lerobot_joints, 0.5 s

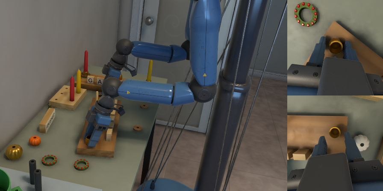R joints -28 -6 106 -2 -80 7, 428 -40 94, 31 12 -94, 37 -93 0, 41. L joints 8 -18 108 -10 -73 29, 381 296 53, 27 20 -94, 59 -80 0, 41. Torso joints 792. Base. Camera 61 1308 803, 12 -88 -46, -98 -19 11
{"right_j1.pos": -28.1, "right_j2.pos": -6.4, "right_j3.pos": 105.5, "right_j4.pos": -2.3, "right_j5.pos": -79.8, "right_j6.pos": 6.5, "right_grip.pos": 44, "left_j1.pos": 8.4, "left_j2.pos": -17.6, "left_j3.pos": 107.9, "left_j4.pos": -9.6, "left_j5.pos": -73.3, "left_j6.pos": 29.3, "left_grip.pos": 44, "t1.pos": 791.6, "forward.pos": 0.0, "left.pos": 0.0, "turn_left.pos": 0.0}

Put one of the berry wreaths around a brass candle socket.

{"right_j1.pos": -28.1, "right_j2.pos": -6.3, "right_j3.pos": 105.3, "right_j4.pos": -2.3, "right_j5.pos": -79.7, "right_j6.pos": 6.5, "right_grip.pos": 44, "left_j1.pos": 10.1, "left_j2.pos": -17.1, "left_j3.pos": 114.1, "left_j4.pos": -7.9, "left_j5.pos": -81.9, "left_j6.pos": 30.2, "left_grip.pos": 78, "t1.pos": 791.6, "forward.pos": 0.2, "left.pos": 0.0, "turn_left.pos": 0.0}
